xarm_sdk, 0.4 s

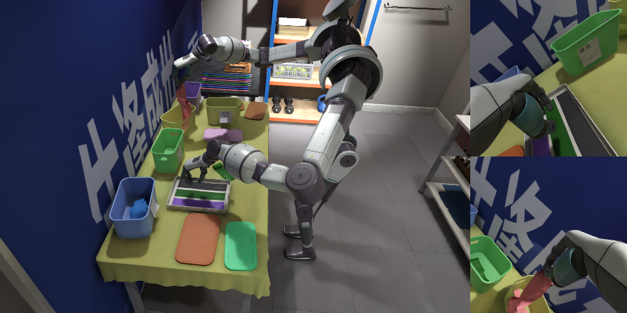R 805 -145 377, 20 1 -98, 93 30 19, 0, tips 22 59 150, 30 71 153, 5 62 154. L 652 307 89, 2 -1 -100, -100 1 -2, 22, tips 21 -37 153, 30 -79 155, 6 -79 155. Base. Camera 384 1386 1125, 6 -78 -63, -100 -9 2
right.set_servo_cartesian([805.0, -145.5, 377.5, 168.8, 3.2, 107.2])
right.set_gripper_position(0)
right.move_thumb(22.3, 58.8, 149.6)
right.move_index(29.9, 70.7, 153.2)
right.move_middle(5.0, 61.9, 153.6)
left.set_servo_cartesian([652.3, 306.6, 89.1, -178.7, -0.4, -90.7])
left.set_gripper_position(157)
left.move_thumb(21.1, -36.9, 153.0)
left.move_index(29.9, -79.4, 154.6)
left.move_middle(5.7, -79.2, 154.5)
base.move(0.0, 0.0, 0.0)

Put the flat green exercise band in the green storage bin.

right.set_servo_cartesian([850.2, -207.0, 396.0, 164.5, 4.1, 103.9])
right.move_thumb(28.6, 96.6, 125.0)
right.move_index(29.0, 42.6, 139.0)
right.move_middle(7.5, 46.9, 144.9)
left.set_servo_cartesian([632.8, 331.4, 70.8, -179.7, -0.3, -90.2])
left.move_thumb(21.1, -36.5, 152.9)
left.move_index(29.6, -79.9, 154.7)
left.move_middle(5.6, -79.8, 154.6)
base.move(0.0, -0.1, 0.0)
